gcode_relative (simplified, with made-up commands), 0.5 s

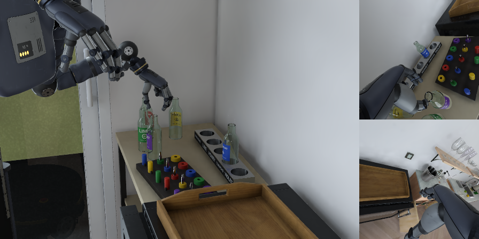R 455 -255 566, 0 0 -100, 100 0 0, 96, tips 15 -12 123, 21 106 124, 4 106 125, -13 107 122, -28 104 102. L 254 509 210, -1 1 -100, -98 -18 0, 42, tips 15 -18 125, 24 -75 126, 6 -76 126, -10 -40 66, -22 -39 59. Base. Camera 938 -1048 819, -33 87 -36, 93 36 0

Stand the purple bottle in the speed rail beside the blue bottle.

T2 G91 G1 X-7.7 Y-0.2 Z-5.2
